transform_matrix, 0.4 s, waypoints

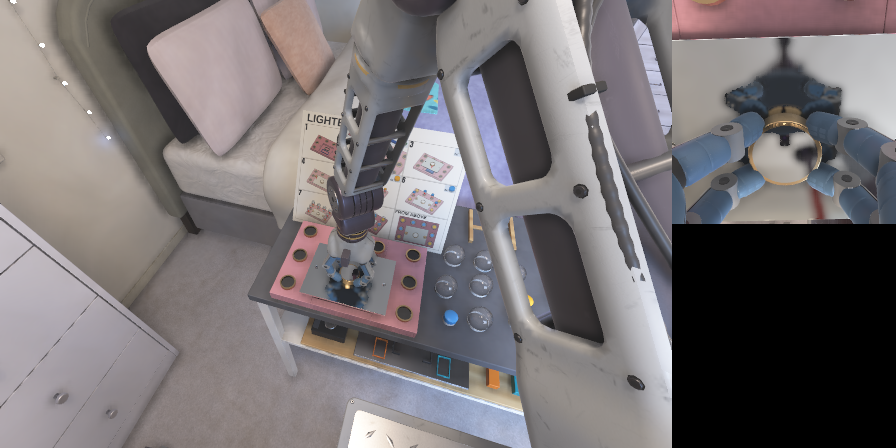R 608 283 64, 0 0 -100, -1 -100 0, 25, tips 19 -19 146, 18 22 146, -18 22 146, -18 -20 146. Base. Camera 247 211 672, 62 18 -76, 28 -96 0
matrix: 1.000 -0.013 -0.001 0.608 -0.013 -1.000 -0.001 0.283 -0.001 0.001 -1.000 0.064; gripper: 0.025; thumb: 0.019 -0.019 0.146; index: 0.018 0.022 0.146; middle: -0.018 0.022 0.146; ring: -0.018 -0.020 0.146
base: 0.000 0.000 0.000

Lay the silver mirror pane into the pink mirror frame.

matrix: 1.000 -0.013 -0.001 0.608 -0.013 -1.000 -0.001 0.283 -0.001 0.001 -1.000 0.049; gripper: 0.010; thumb: 0.019 0.007 0.132; index: 0.020 -0.019 0.122; middle: -0.016 -0.019 0.123; ring: -0.016 0.020 0.123
